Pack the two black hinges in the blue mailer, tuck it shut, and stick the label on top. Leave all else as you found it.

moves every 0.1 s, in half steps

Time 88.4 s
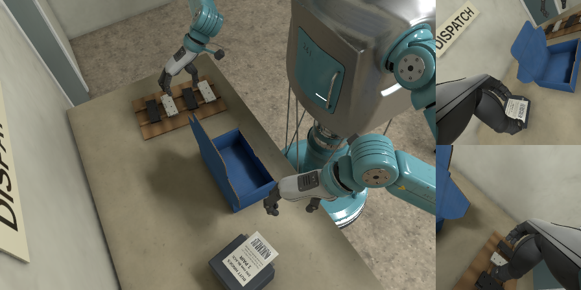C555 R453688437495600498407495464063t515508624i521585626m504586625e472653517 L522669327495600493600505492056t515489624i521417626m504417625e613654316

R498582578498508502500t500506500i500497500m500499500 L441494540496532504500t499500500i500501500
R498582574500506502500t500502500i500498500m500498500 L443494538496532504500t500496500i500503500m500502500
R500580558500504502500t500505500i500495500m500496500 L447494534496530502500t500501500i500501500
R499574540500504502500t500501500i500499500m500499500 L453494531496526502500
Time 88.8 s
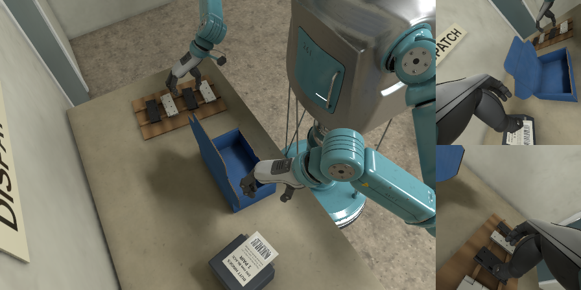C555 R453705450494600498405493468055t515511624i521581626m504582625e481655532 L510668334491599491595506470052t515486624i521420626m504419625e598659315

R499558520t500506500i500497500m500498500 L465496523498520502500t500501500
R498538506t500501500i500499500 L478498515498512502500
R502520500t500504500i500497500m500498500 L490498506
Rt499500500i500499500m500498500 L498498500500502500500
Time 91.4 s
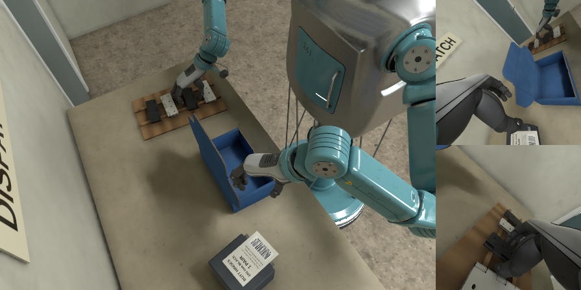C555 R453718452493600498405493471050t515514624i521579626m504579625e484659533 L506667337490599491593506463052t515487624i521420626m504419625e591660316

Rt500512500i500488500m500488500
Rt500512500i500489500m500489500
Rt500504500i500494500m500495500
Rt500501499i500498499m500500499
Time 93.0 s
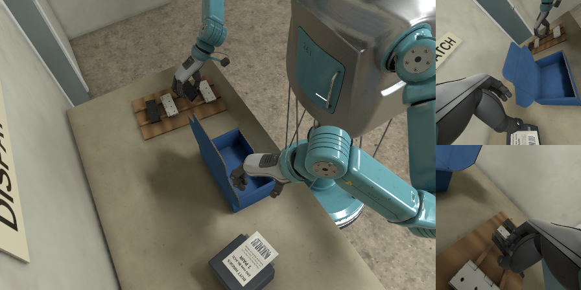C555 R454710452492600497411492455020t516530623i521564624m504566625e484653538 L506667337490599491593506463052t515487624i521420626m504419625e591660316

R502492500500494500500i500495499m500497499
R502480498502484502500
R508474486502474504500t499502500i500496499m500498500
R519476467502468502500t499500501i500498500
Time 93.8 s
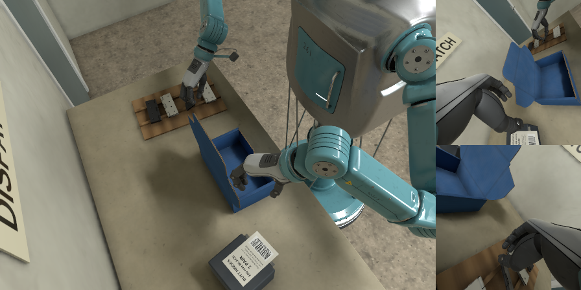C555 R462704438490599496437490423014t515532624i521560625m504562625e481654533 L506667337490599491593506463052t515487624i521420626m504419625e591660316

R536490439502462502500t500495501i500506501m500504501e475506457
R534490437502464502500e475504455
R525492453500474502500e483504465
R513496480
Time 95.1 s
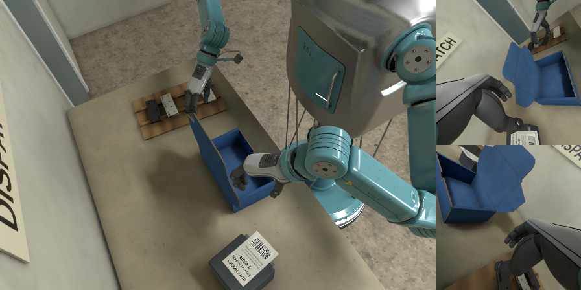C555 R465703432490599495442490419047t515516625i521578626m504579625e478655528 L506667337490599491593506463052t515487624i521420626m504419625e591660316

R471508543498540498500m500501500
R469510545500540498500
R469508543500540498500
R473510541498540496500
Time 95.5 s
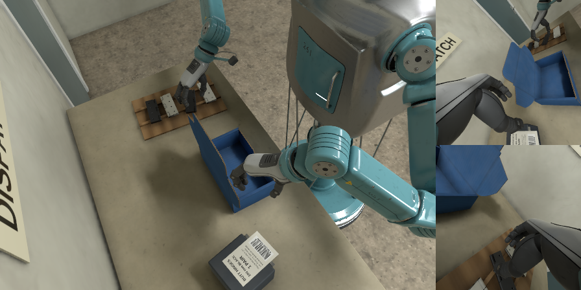C555 R459704440490599497424490436051t515514624i521579626m504580625e481656531 L506667337490599491593506463052t515487624i521420626m504419625e591660316

R477512537498540496500
R481516531500540498500
R485520524500540498500
R489524516498538498500e497518482
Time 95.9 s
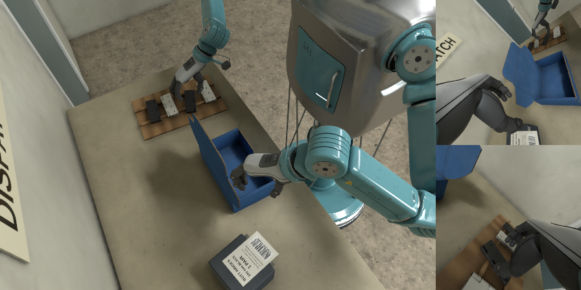C555 R454708448492600498407492465051t515514624i521579626m504580625e482658531 L506667337490599491593506463052t515487624i521420626m504419625e591660316

R492524512498536498500e495518480
R496520508500528498500
R498514504500518498500
R498506502500508500500
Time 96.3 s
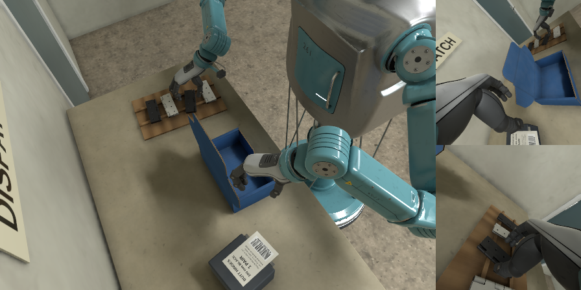C555 R453712450493600499401493485051t515514624i521579626m504580625e481661528 L506667337490599491593506463052t515487624i521420626m504419625e590660316

hold
R500500500
hold
hold
R498504500502498494500
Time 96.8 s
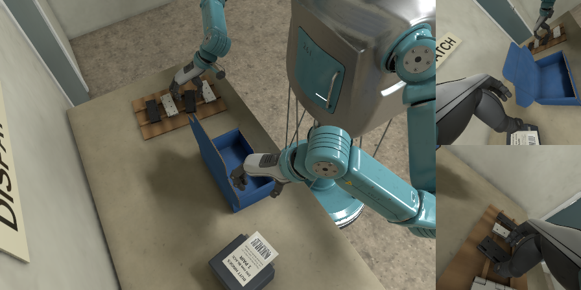C555 R453712450494600499401493486051t515514624i521579626m504580625e481662528 L506667337490599491593506463052t515487624i521420626m504419625e590660316

R498508500502496488500
R496512502501496484500
R496516502503496484500
R498518502502498490500
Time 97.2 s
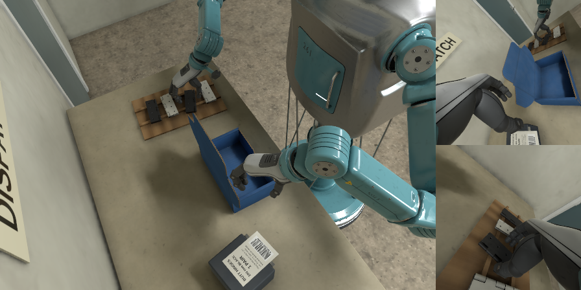C555 R453715451503600501401503483051t515514624i521579626m504580625e481661528 L506667337490599491593506463052t515487624i521420626m504419625e590660316

R500518500500498496500
R500514500
R500508500
hold
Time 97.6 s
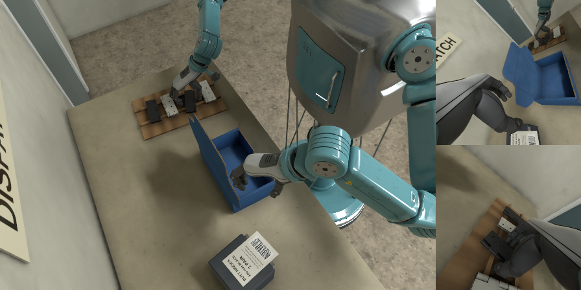C555 R453718451505600501402505482051t515514624i521579626m504580625e481662528 L506667337490599491593506463052t515487624i521420626m504419625e590660316

hold
Rt500503500i500497500m500497500
Rt500509500i500491500m500491500
Rt500512500i500488500m500488500
Rt500502500i500498500m500499500
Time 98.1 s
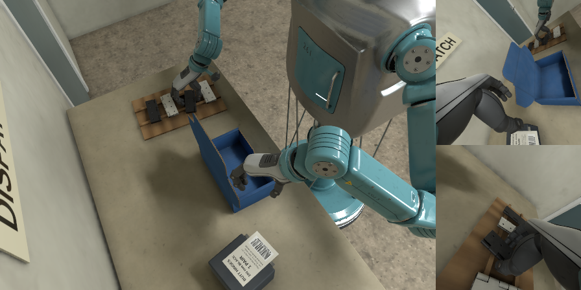C555 R453718451505600501402505483036t515521625i521572626m504572626e481662528 L506667337490599491593506463052t515487624i521420626m504419625e590660316

Rt501504499i500498499m500501499
Rt501508498i500496498m500500499
Rt501509498i500494498
R500496500t500509499i500493499m500496500
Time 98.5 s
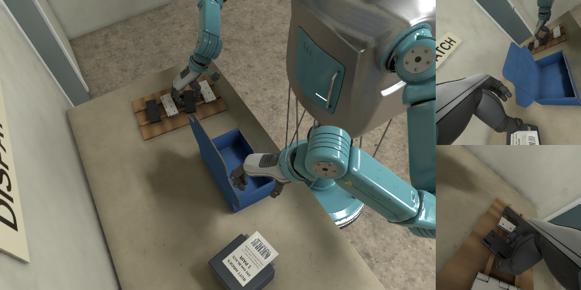C555 R453718451505600501402505483034t515523624i521572625m504572625e481662528 L506667337490599491593506463052t515487624i521420626m504419625e590660316

R500492500
R500486500i500493499
R500482500t501511498i500492499m500496499
hold
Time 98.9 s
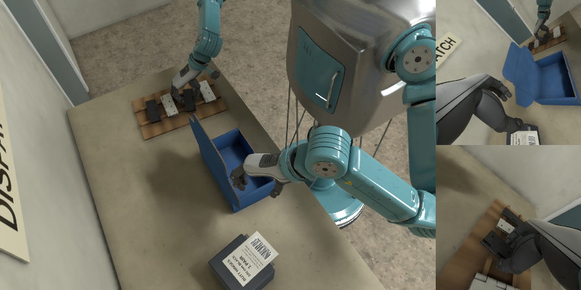C555 R453715451505600501402505482034t515522624i521571625m504571625e481661528 L506667337490599491593506463052t515487624i521420626m504419625e590660316

R500494500
hold
hold
R500494498500496500500
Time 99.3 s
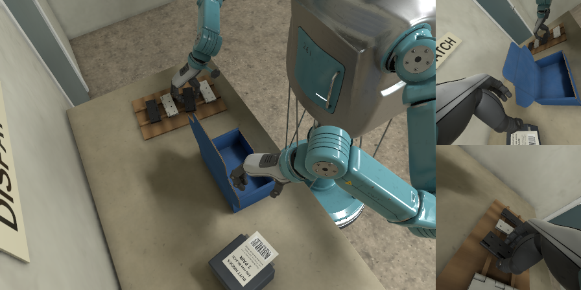C555 R453715451505600501402505483033t515523624i521570626m504571625e481661528 L506667337490599491593506463052t515487624i521420626m504419625e590660316

R500486498500488500500
R500472498502478502500
R502462496502470502500
R510462488500464502500
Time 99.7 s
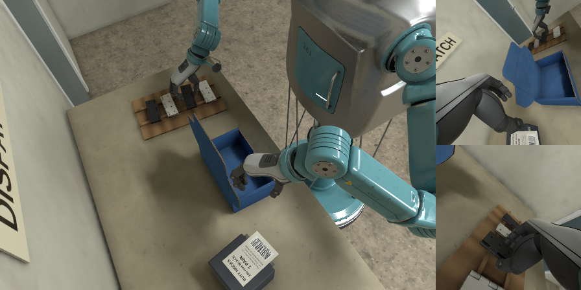C555 R453709450504600503405505469033t515523624i521570626m504571625e480657530 L506667337490599491593506463052t515487624i521420626m504419625e590660316

R515468476500462504500
R523478461502462504500
R530484451502462502500e485498474
R534488445502462502500e481498469
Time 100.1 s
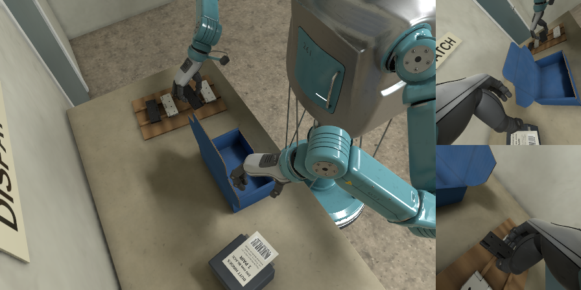C555 R457704443501600504417503444033t515523624i521570626m504571625e479656528 L506667337490599491593506463052t515487624i521420626m504419625e591660316

R534488445502462502500e483506467
R534490443500462502500e485510462
R534490443500462504500
R534490443502462504500
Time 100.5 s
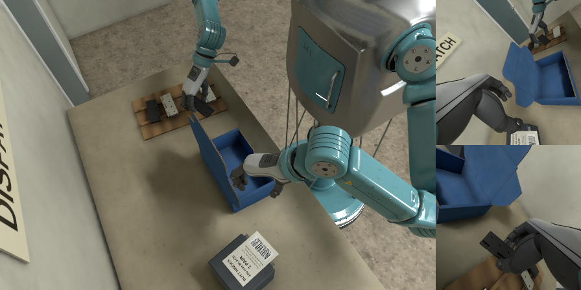C555 R464702432498600505433502425033t515523624i521570626m504571625e475657521 L506667337490599491593506463052t515487624i521420626m504419625e591660316

R534488443502462502500
R534488443500462502500
R534490445500460502500
R534490445502460502500
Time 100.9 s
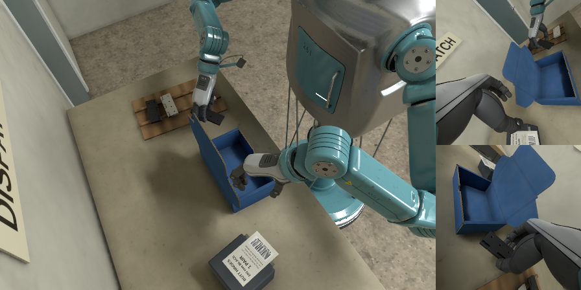C555 R471700420494600505457502410033t515523624i521570626m504571625e472658511 L506667337490599491593506463052t515487624i521420626m504419625e591660316

R534490445502462502500
R534492445500462504500
R532492443500462504500e488490446
R528494443502462502500
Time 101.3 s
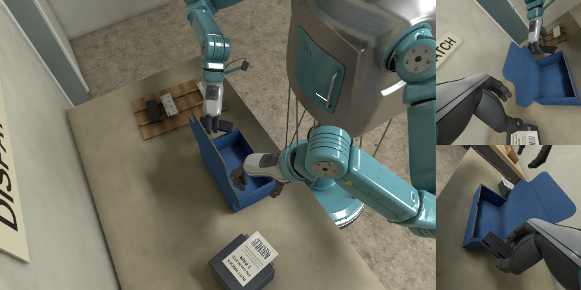C555 R478699408490599504484502401033t515523624i521570626m504571625e469657499 L506667337490599491593506463052t515487624i521420626m504419625e591660316

R526498443502462502500
R524502443500462502500
R522502443500462502500
R522500445500464504500
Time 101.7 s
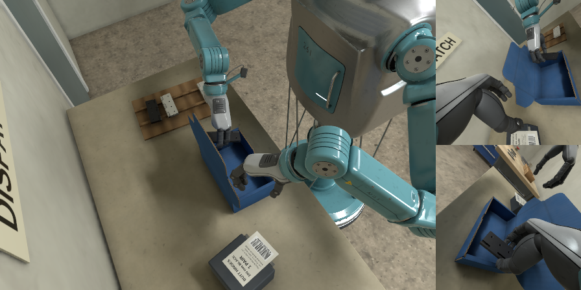C555 R483699395487599502516504401033t515523624i521570626m504571625e468656487 L506667337490599491593506463052t515487624i521420626m504419625e591660316

R522502449500466504500
R517502461500474502500
R509500476500484500500
R504500490500492500500
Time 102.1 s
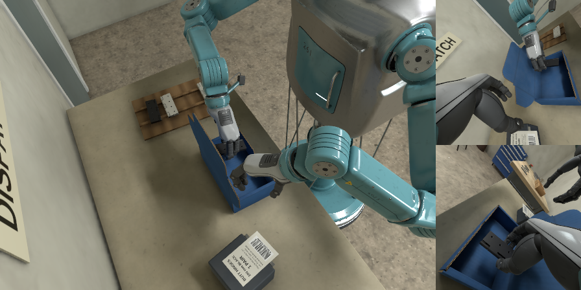C555 R487699387485599500533505406033t515523624i521570626m504571625e469655478 L506667337490599491593506463052t515487624i521420626m504419625e591660316

hold
hold
hold
R500510500t502511498i499493498m500496498
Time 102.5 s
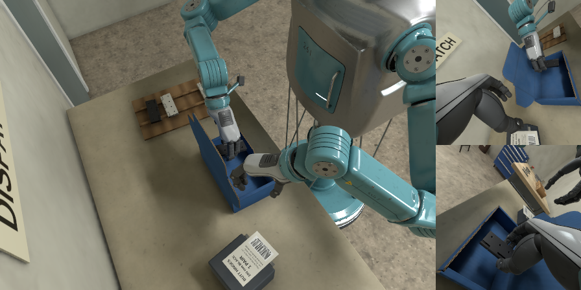C555 R487699386485599499536505407033t515523624i521570626m504571625e469655478 L506667337490599491593506463052t515487624i521420626m504419625e591660316

R500524500
R500546500
R500562500
R502566502
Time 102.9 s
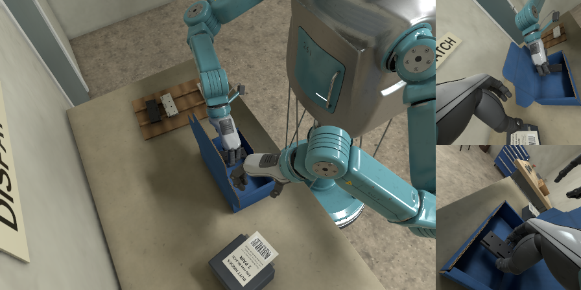C555 R487708386486599500535505407033t516522625i520570625m504570624e471660478 L506667337490599491593506463052t515487624i521420626m504419625e591660316

R500560500
R500546500
R500532500t500508498i500495499m500498499
R500516500t500503500i500498500m500499500
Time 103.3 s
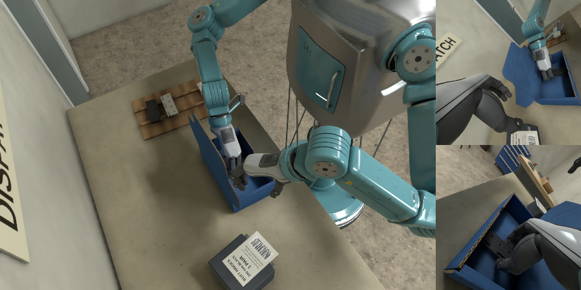C555 R487719386485599500535505407033t516522624i521570625m504570624e473664479 L506667337490599491593506463052t515487624i521420626m504419625e591660316

Rt500499500i500501500m500501500
Rt500499500i500501500
R502492500t500497500i500503500m500503500
R500460500t500494500i500506500m500506500e486476496
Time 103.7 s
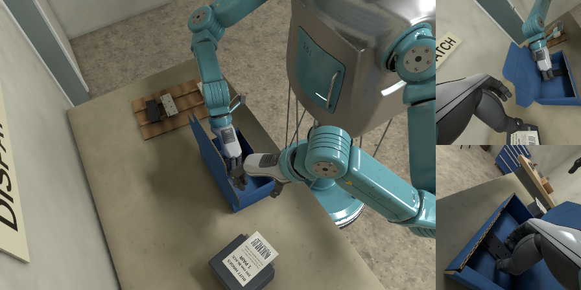C555 R487718386485599500536505407037t516521625i521572625m504572624e474665479 L506667337490599491593506463052t515487624i521420626m504419625e591660316

R498428502t500494500i500506500m500506501e480460499
R496414508502504500500
R493420518500508500500
R485442536500516498500
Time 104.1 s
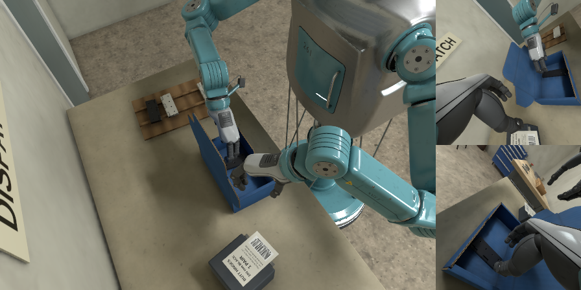C555 R486701389485599500532505405047t516515625i521578625m504577625e470657480 L507667337490599491593506463052t515487624i521420626m504419625e591660316

R478464553500526496500
R472484567500534496500t499500500
R468496577498536496500
R462502579498538498500
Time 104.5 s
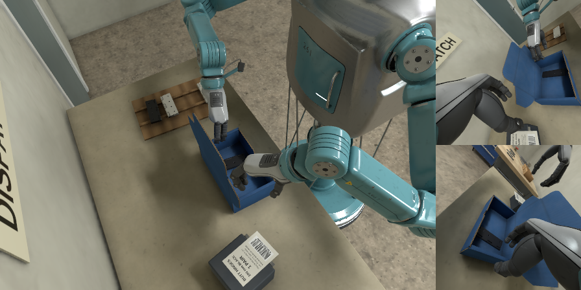C555 R480698403488599502508503400047t515515625i521578625m504577625e468655494 L506667337490599491592506463052t515487624i521420626m504419625e591660316

R458502577500538496500
R456502575500538496500
R454504573500540496500
R452504574500540496500e514482572
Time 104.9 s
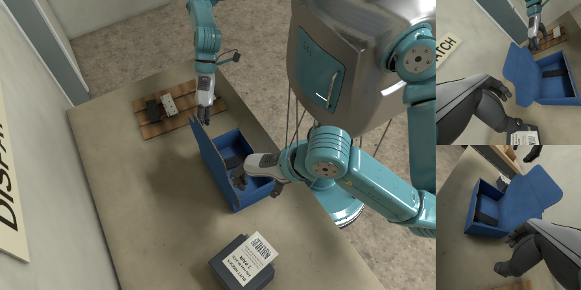C555 R471698419492600504479502402047t515515625i521578625m504577625e471655511 L506667337490599491592506463052t515487624i521420626m504419625e591660316

R452504574500538498500e516478570
R450504574498538498500e522484567
R450502574498538496500
R452502572500538496500
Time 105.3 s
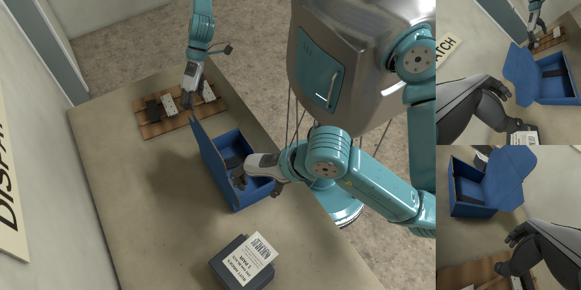C555 R461699435496600505453502412047t515515625i521578625m504577625e475651526 L506667337490599491592506463052t515487624i521420626m504419625e591660316

R450504570500538496500m500501500
R446506558500540498500
R441506544498540498500
R435508524498538496500
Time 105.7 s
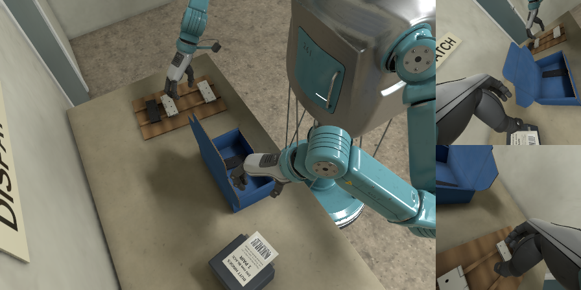C555 R449700446499600504430503429048t515515625i521578625m504578625e479649534 L506667337490599491593506463052t515487624i521420626m504419625e591660316

R428508508500538496500
R424510490500538498500
R419512479500538498500
R417512473498538498500e472514437
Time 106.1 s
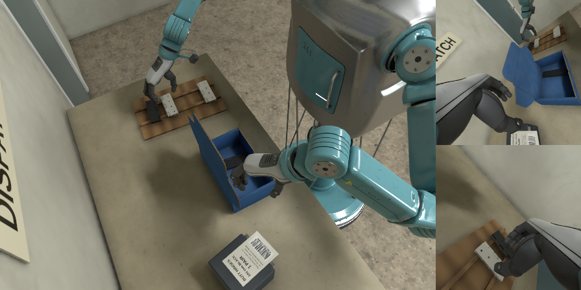C555 R435702445503600504415504448048t515515625i521578625m504578625e476652526 L507667337490599491593506463052t515487624i521420626m504419625e590660316

R421514472498538498500
R439526478500528500500
R462540485500518500500
R482542493
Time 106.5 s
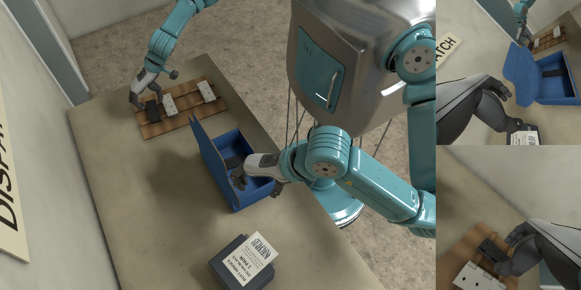C555 R422708440505600502405506468048t515515625i521578625m504578625e472655515 L506667337490599491593506463052t515487624i521420626m504419625e591660316

R494536498
R500520500
R500506500
hold
R500500500500502500500
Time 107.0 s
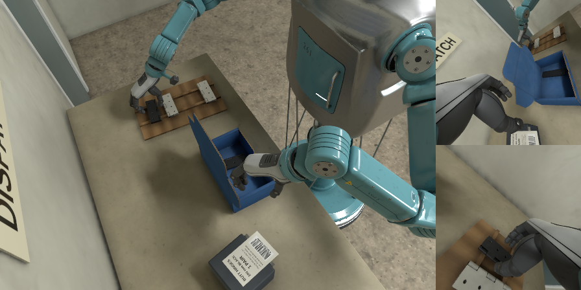C555 R421712440505600502405505468048t515515625i521578625m504578625e473657514 L506667337490599491593506463052t515487624i521420626m504419625e591660316

R500500500
hold
R500502500
R500510500
R500520500500502500500
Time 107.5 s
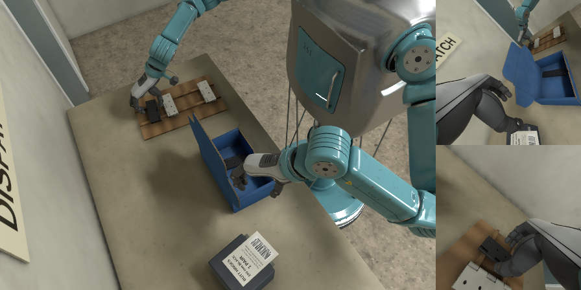C555 R421713440505600502405505469048t515515625i521578625m504578625e473658514 L506667337490599491593506463052t515487624i521420626m504419625e591660316

R500524500
R500520500
R500514500
R500510500
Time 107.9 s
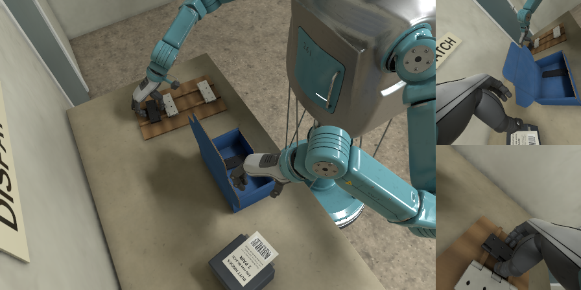C555 R421717440505600502405505469048t515515625i521578625m504578625e473660513 L506667337490599491593506463052t515487624i521420626m504419625e591660316

hold
hold
Rt500503500i501497500m500497500
Rt500509500i501492500m500491500
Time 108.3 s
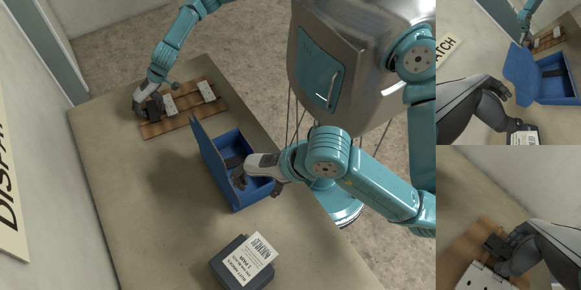C555 R421718440505600502405505469045t515517625i521576625m504577625e473660513 L506667337490599491593506463052t515487624i521420626m504419625e591660316

Rt500502500i500498500m500498500
R500500500t501506499i500497499m500499499
Rt501510498i499495499m500498499
Rt501512498i500493499m500496499
